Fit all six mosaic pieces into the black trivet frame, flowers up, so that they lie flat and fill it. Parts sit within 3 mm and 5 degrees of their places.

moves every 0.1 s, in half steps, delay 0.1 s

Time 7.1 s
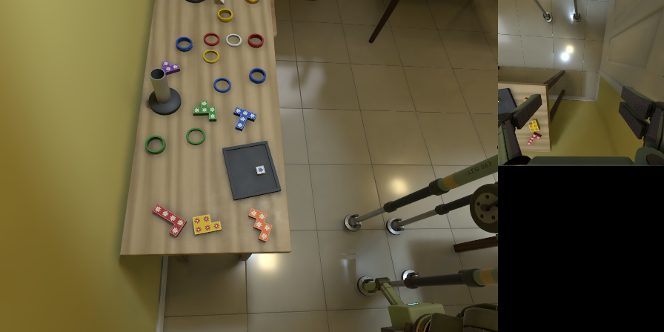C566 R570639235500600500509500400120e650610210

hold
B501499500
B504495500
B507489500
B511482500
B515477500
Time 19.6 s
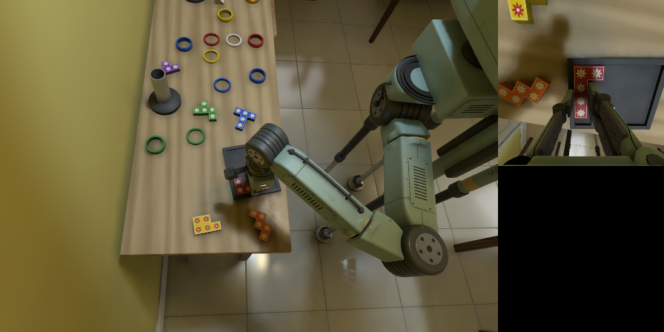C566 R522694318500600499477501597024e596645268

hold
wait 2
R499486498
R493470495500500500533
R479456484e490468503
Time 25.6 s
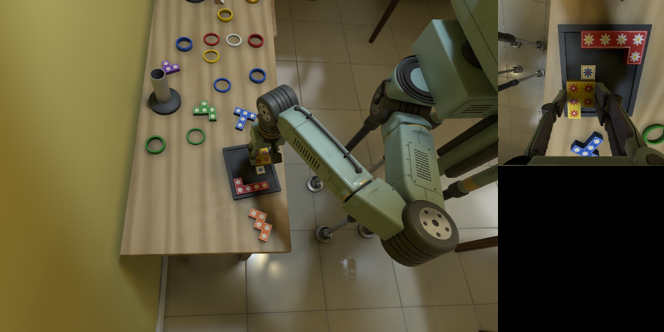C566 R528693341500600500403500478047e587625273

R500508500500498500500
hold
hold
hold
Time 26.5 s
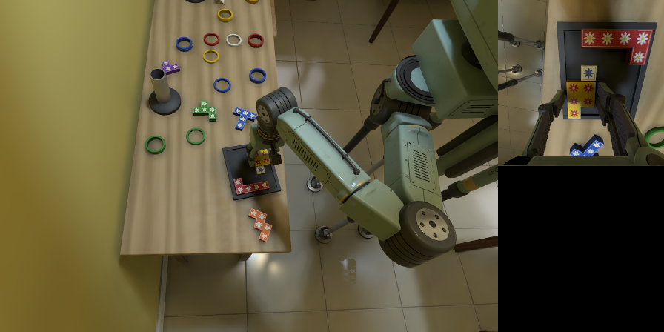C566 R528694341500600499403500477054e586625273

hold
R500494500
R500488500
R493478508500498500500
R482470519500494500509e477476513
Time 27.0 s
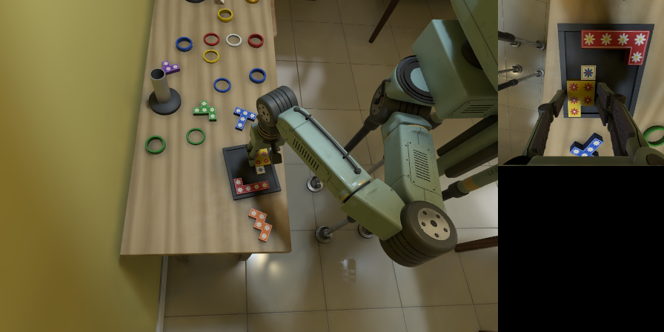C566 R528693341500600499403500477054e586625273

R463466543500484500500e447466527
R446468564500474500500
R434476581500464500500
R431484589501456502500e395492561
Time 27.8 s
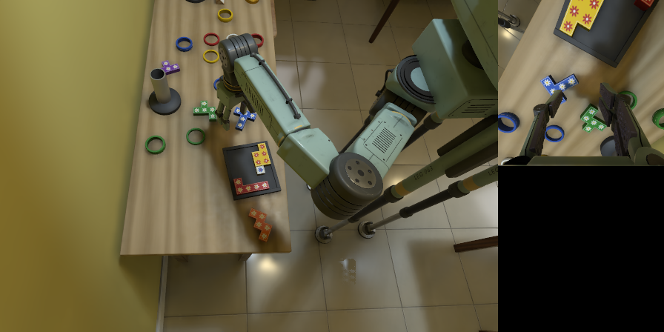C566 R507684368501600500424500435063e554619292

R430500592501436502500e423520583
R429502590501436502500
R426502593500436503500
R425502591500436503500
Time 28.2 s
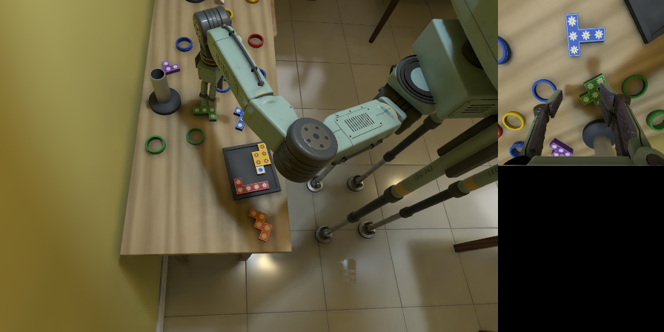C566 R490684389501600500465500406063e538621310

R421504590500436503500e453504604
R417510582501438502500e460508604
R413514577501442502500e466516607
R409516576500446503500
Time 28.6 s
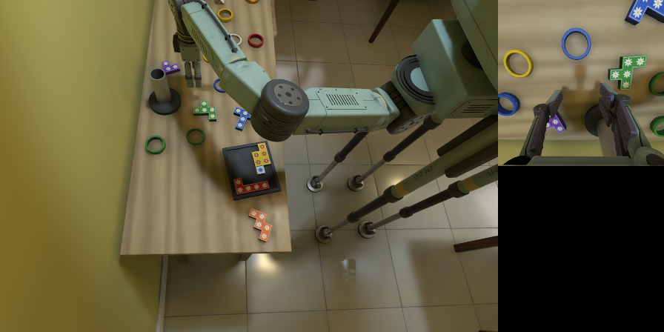C566 R474686407501600500510500400063e527622332

R409520568500454503500
R411518559501464504500
R430514541501476504500
R452508523500486503500
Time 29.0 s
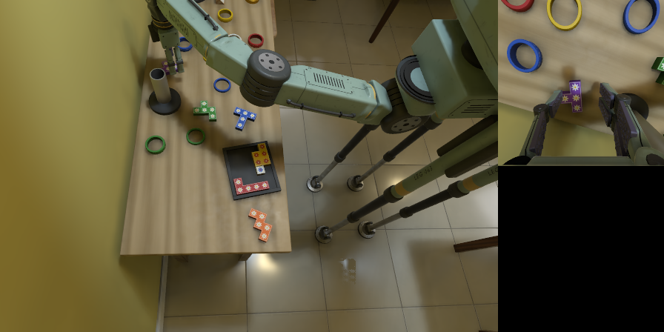C566 R456689421501600500539500408063e521629357

R473504509500492503500
hold
hold
hold
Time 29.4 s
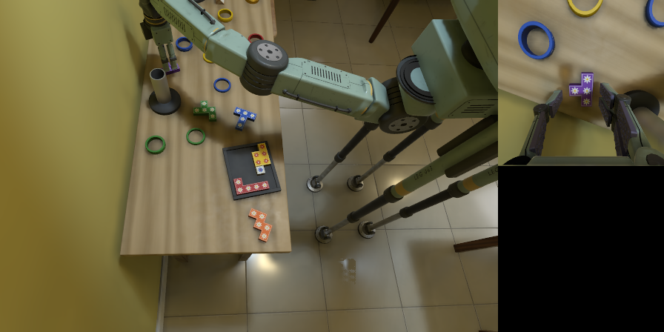C566 R451690423500600500544500410063e521632367

hold
hold
R501512502
R500524503
R500532503
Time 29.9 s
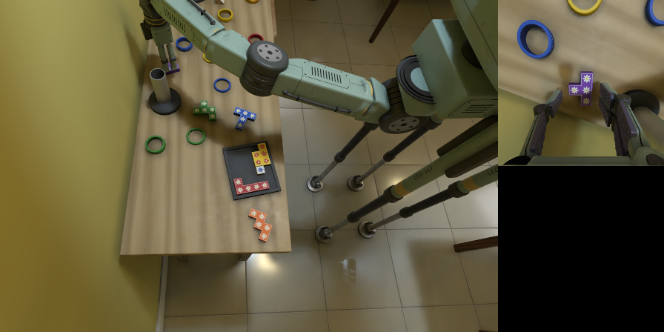C566 R451690423500600500544500410063e521632366

R498528501500502500474e500506500
R500520500
R500510500
hold
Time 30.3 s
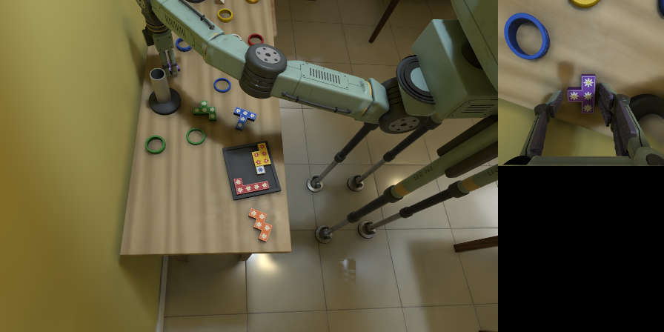C566 R451696423500600500543500410058e521634366

hold
hold
hold
hold
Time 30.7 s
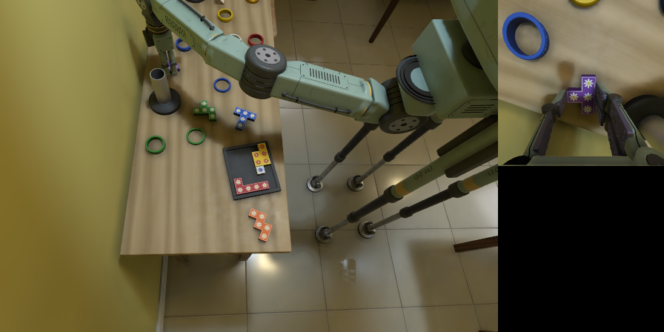C566 R451696423500600500543500410047e521634366

R500492500
R502484499
R503470497500504500500
R509462495500514500500
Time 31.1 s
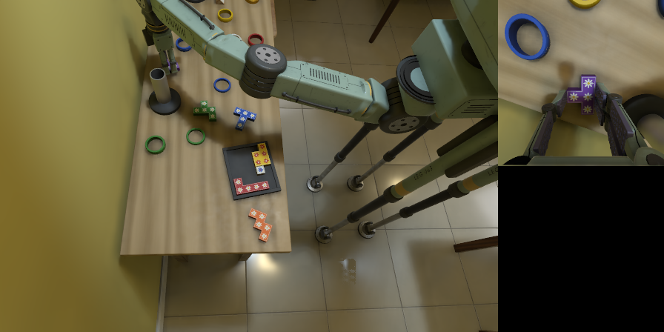C566 R451695423500600500543500410046e521633366

R520458489500532500500
R531460481500550500500
R541468472500564500500e504470435
R554476465500572497500e508472424
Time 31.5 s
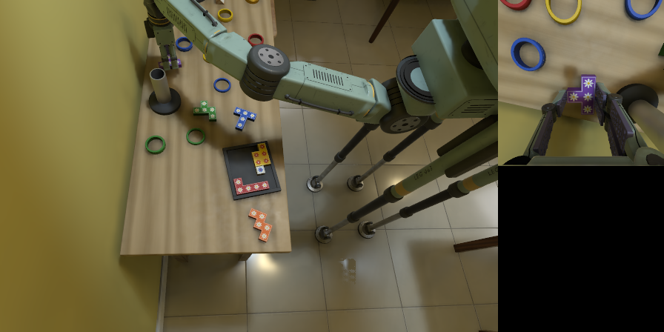C566 R455687421499600500523500403046e521629360

R563488454500574497500e511480412
R571496445500578497500e516484402
R574500438499580498500
R569500436499576498500
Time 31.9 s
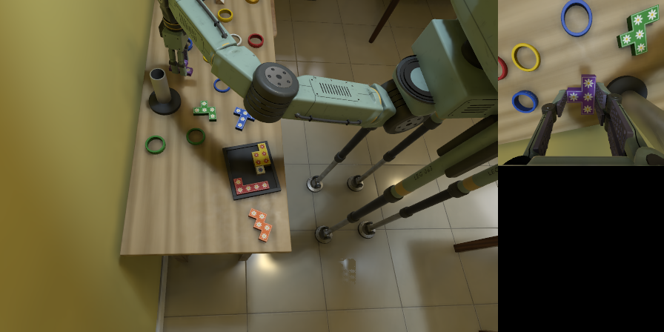C566 R468684412499600500470500405046e524624341

R569500432499578498500
R564500430500578497500e532502412
R560500428500576497500e536502417
R559500427499578498500e538506420
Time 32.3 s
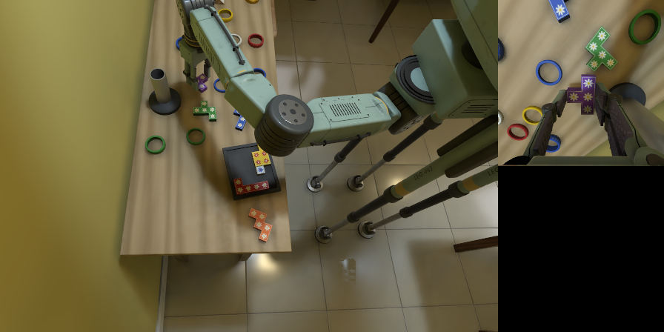C566 R482684399499600500425499434046e530624322

R559500424499578498500e544510418
R554502423499578498500e545514425
R553502419499578498500e551518423
R551500420499576498500e553520429
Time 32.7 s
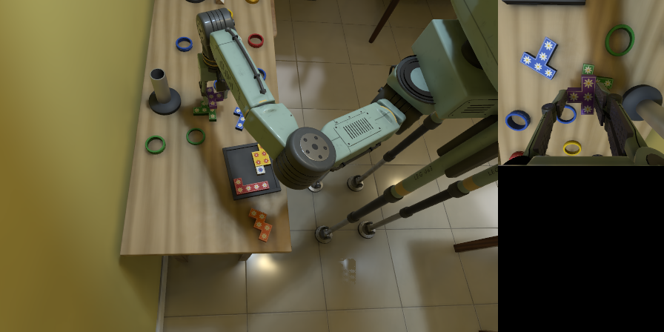C566 R492684386499600500403499477046e539625305

R551500420499578498500e559522430
R550502419499578498500e564526430
R549506417499578498500e567526436
R546512417499578498500e571532438
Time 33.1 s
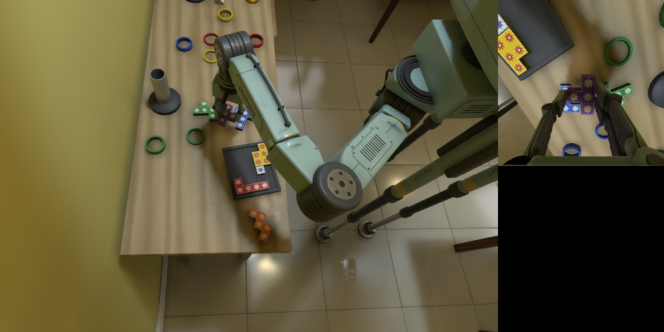C566 R504684368499600500407499538046e552630290

R541516423499576498500e569536445
R537520431499576498500e565538453
R532520444499574498500e554534465
R525518457499564498500e541524477
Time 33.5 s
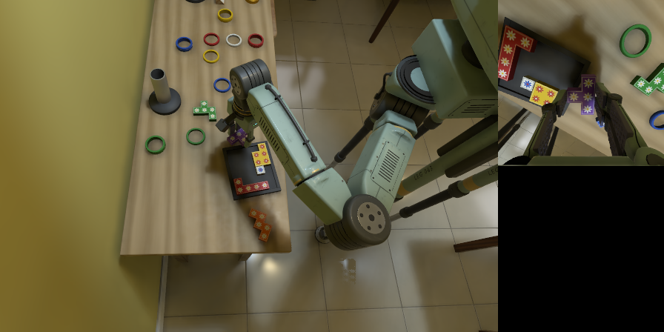C566 R514687351499600500442499581046e566637278

R517512471499550498500
R511508481500532500500
R504502492500516500500
R502502496
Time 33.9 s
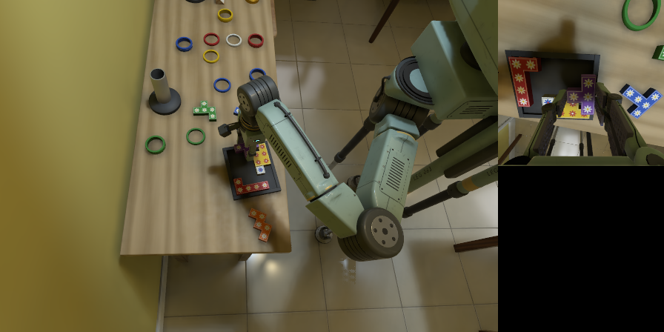C566 R518690345500600500475500597046e573641275

hold
hold
hold
R500502500
R500504500
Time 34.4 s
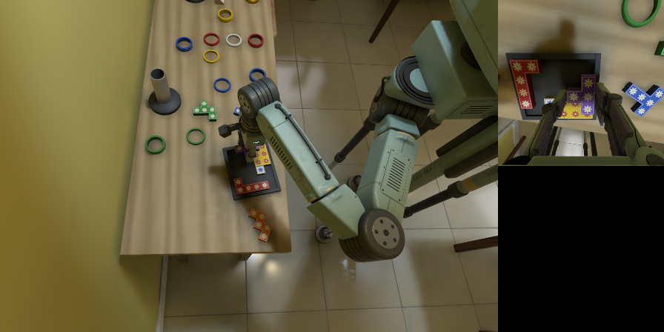C566 R518690344500600500477500597046e574642274

R500508500
R498510501
R500512500
R500512500
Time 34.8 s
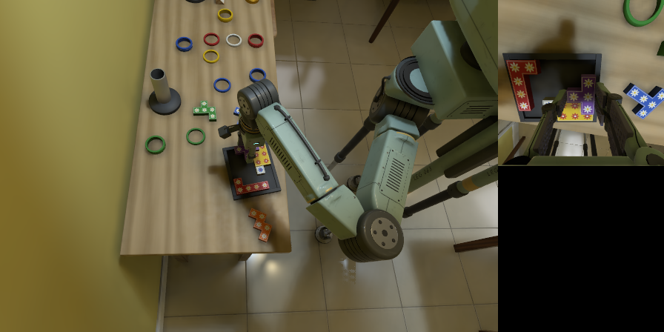C566 R518692344500600500477500597046e574643274

R500512500
R500510500
R500506500
hold
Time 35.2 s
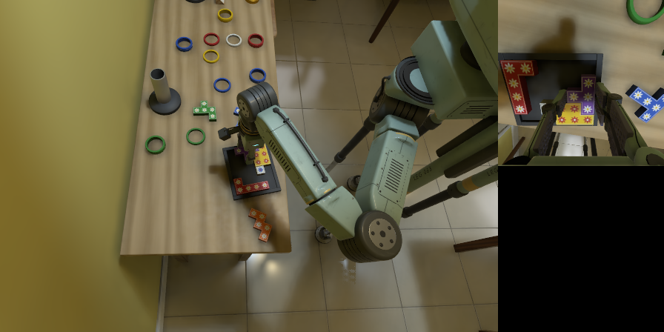C566 R518694344500600500477500597046e574644274

hold
R500500500500500500510
R500500500500500500508
hold
hold
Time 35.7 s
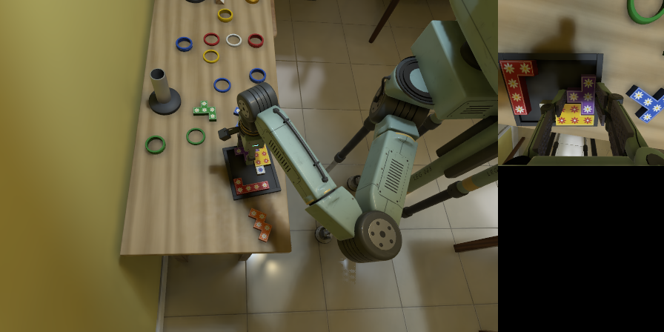C566 R518694344500600500477500597052e574644274

hold
hold
R501486502
R499470506500502500533
R498456522500512500500e479470512
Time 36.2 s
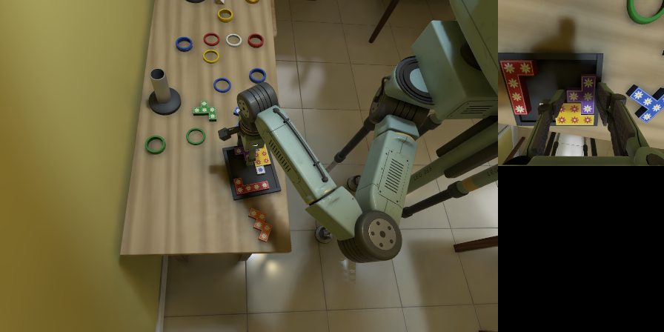C566 R518693344500600500477500597055e574644274

R496452547500524500500e459466523
R492464576500540500500e433474538
R490488596500552500500e416490552
R489512601500558500500e412504560
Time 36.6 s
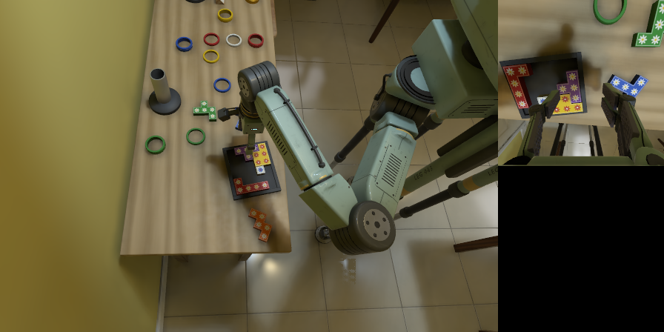C566 R517685353500600500493500600076e566638279

R491526594500554500500e423514557
R494528572501540502500e442516549
R495524548501524502500e465510530
R498514522
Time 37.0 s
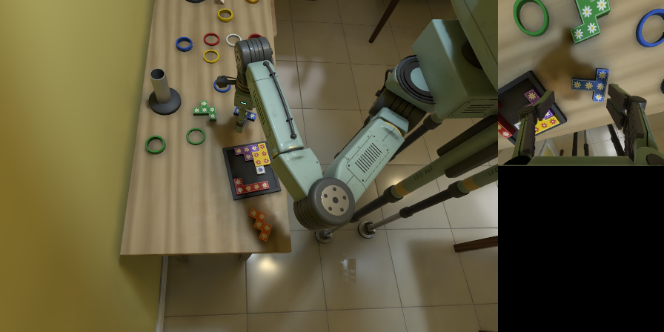C566 R515689372500600499529501596088e550640290

hold
R500500500500500500500
hold
hold
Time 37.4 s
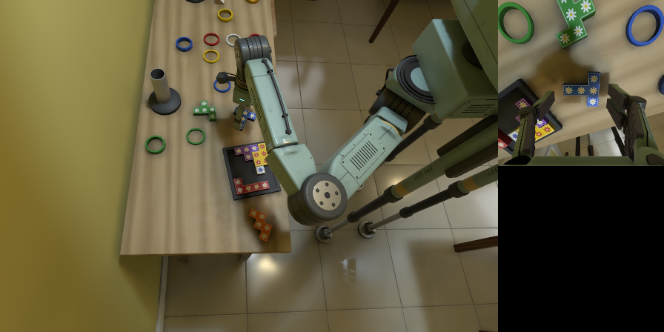C566 R514690375500600500534500594088e548640292

R502512499
R502522499
R500530500
R498528501500500500473
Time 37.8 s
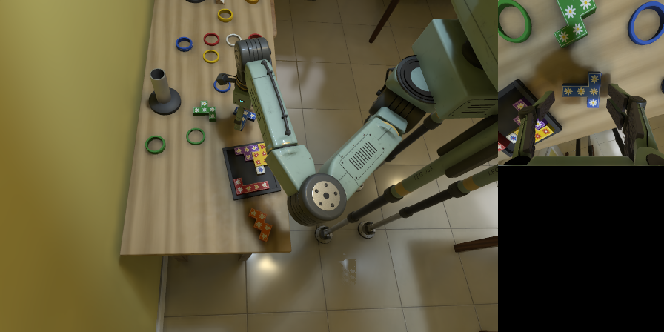C566 R515692375500600500534500594088e548642292

R500520500
R500510500
hold
hold
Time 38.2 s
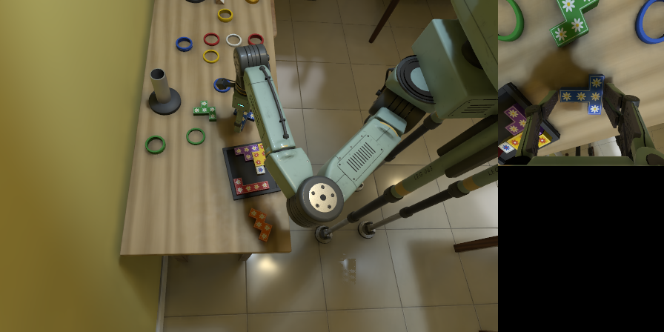C566 R514697375500600499534500594077e548644292

hold
R500494500
R500484500
R500472500500496500500
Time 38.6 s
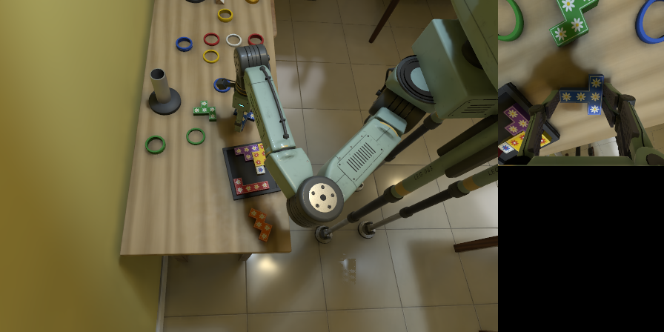C566 R514697375500600499534501594071e548644292

R500462497501486502500
R502458493500468500500e508472494
R504458489500450500500e511466494
R504466486502436499500e515468490
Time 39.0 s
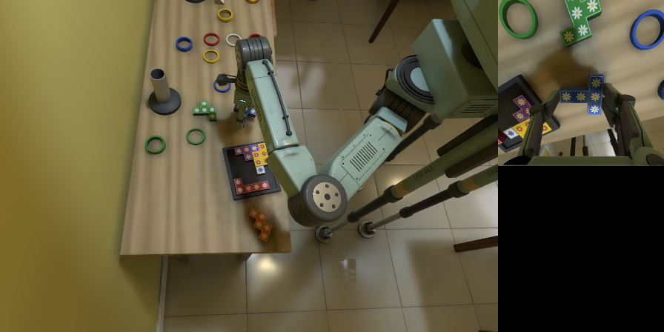C566 R515690374499600500523500597071e548640291

R505476481502426499500e520474487
R506488475500424500500e523478484
R507496474499424498500e525480483
R507498474499422498500e525482483
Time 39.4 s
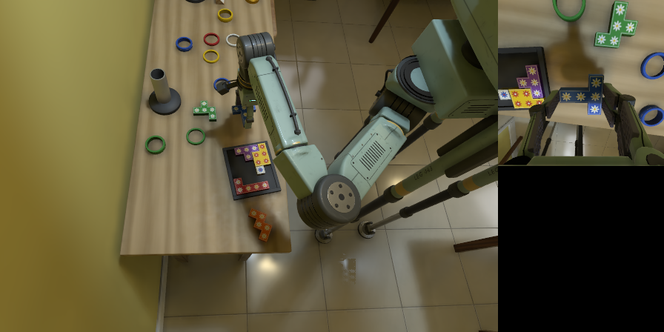C566 R516684371500600500474500597071e552635289

R507500474500422500500e528484480
R509500472500424500500e531482481
R509500472500424500500e530480483
R507500474500424500500e530482483
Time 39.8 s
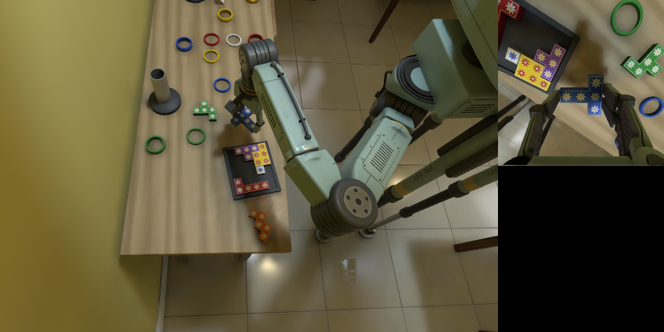C566 R517684365500600500427500568071e558631285

R507500474500424500500e530482483
R509500472502424499500e532482485
R507498474502424499500e533482484
R507498474500424500500e531480488
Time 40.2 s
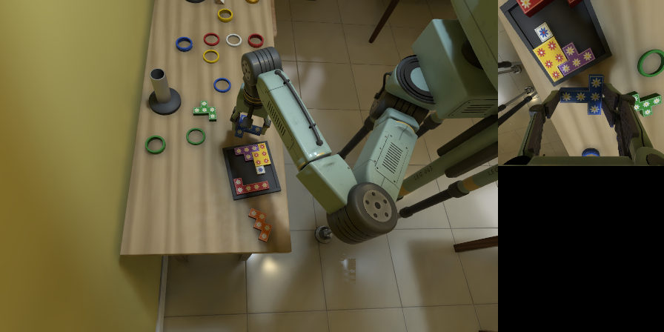C566 R519684360500600500404500527071e564627282

R507500474500422500500e532476489
R509500472499424498500e532476489
R509500472500424500500e534478491
R507500474500422500500e534478491
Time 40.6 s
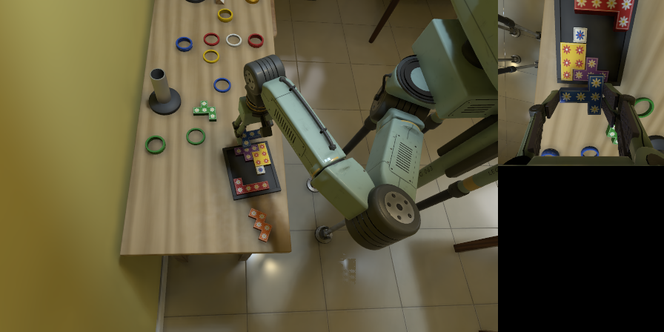C566 R521684354500600500406500466071e571622279

R507498474500424500500e535476492
R509498472500422500500e535474495
R509500472500424500500e530496489
R507500474500424500500e524514486
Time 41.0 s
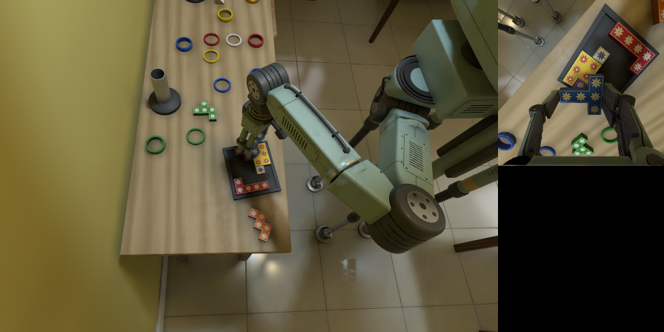C566 R522684348500600500438500421071e579618278

R507500474500424500500
R507500474500422500500
R507498474500424500500e528498490
R507500474500424500500e526512487
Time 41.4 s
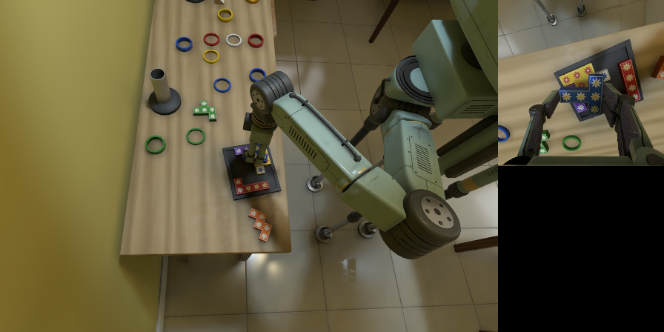C566 R524684344500600500482500402071e584618275

R507500471500422500500
R509500472500424500500
R509498472500424500500
R507500474500424500500e524508491
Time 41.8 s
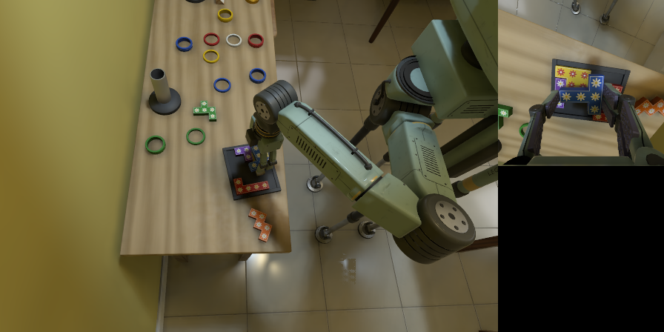C566 R525684338500600500536500407071e590618274

R506502472500422500500e524510491
R507506474500422500500
R509510472500422500500
R508514475500424500500e522504495
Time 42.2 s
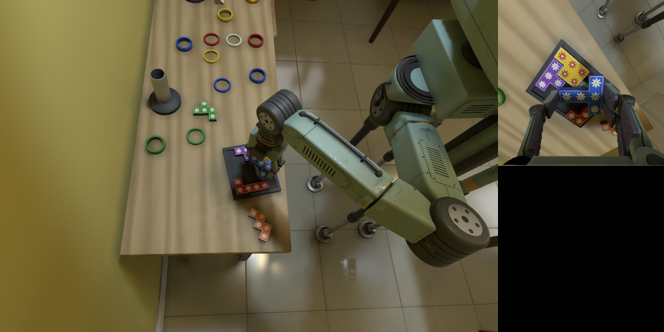C566 R527685332499600500584501446071e596618273

R507520477500424500500e520520489
R503520482500428500500e512516493
R503516485500434500500e512500498
R502512490500450500500e510488502
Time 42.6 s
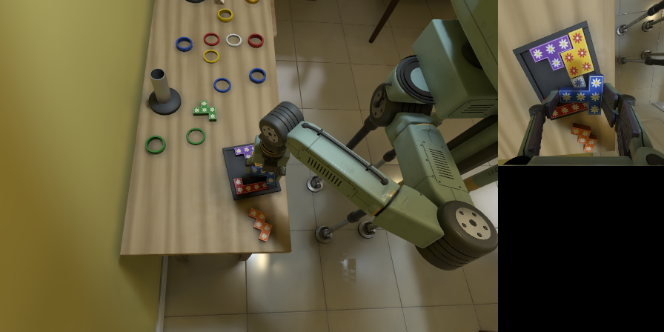C566 R529689327499600500600501496071e600620271

R502508493500468500500e507490502
hold
R500500500500496500500
hold
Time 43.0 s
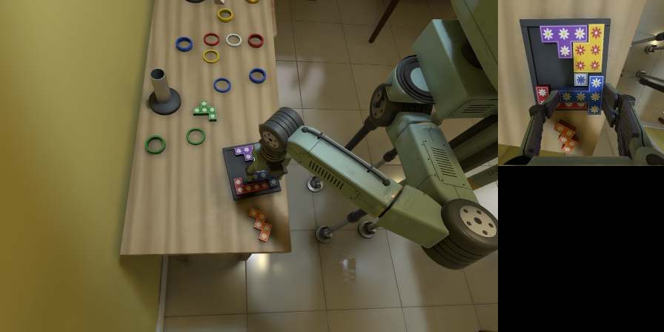C566 R529690325499600500598501522071e601619272

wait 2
R500502500
R500504500500498500500
R500508500
R500510500500500500500
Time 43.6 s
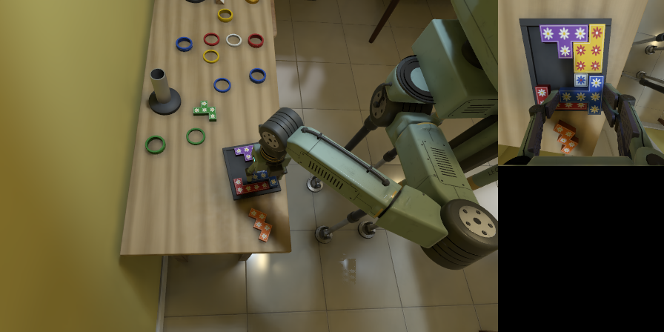C566 R529691326499600500597501523071e601619272

R500512500
R500512500
R500512500
R500510500
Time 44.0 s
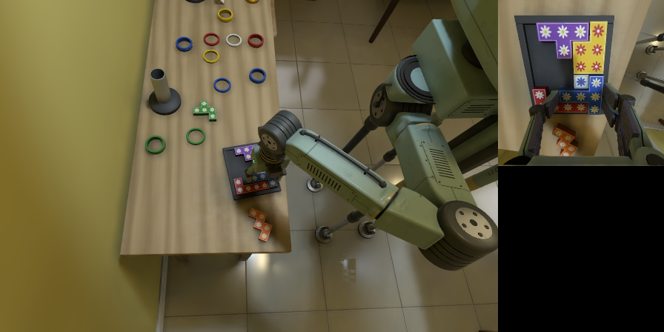C566 R529693326499600500597501523071e601620271

R501506502
hold
hold
hold
R502500499500500500510
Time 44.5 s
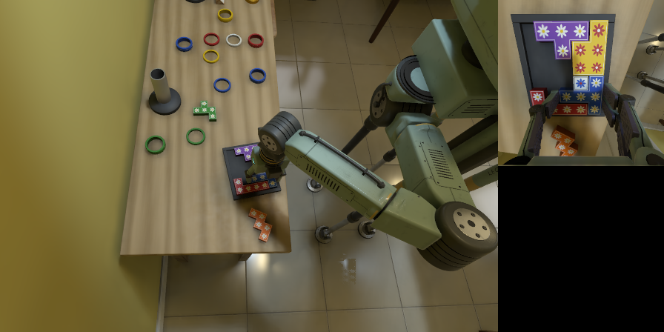C566 R529695326499600500597501523071e600621271

R500500500500500500507
R500500500
hold
hold
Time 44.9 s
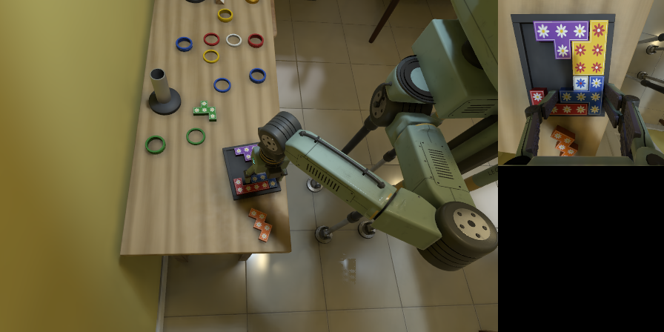C566 R529695326499600500597501523078e600621271

hold
R500490500
R498478501500500500461
R490462513
R479452528
R460458553500502500500e435472521
